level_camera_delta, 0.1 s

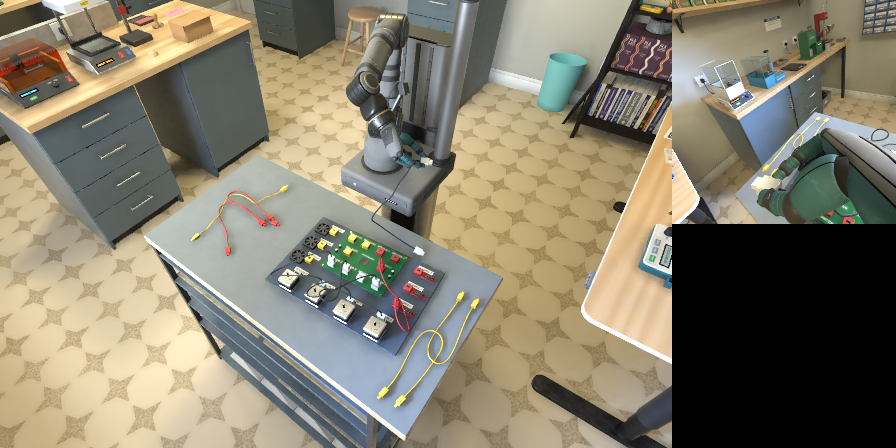R 170 608 757, 81 59 -7, -25 23 -94, 6, tips 17 26 104, 15 50 105, 6 38 52. Base. Camera 1758, -4 73 68, 100 5 0

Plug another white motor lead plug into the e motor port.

R472549509501500501494t499519493i502481492m500500501
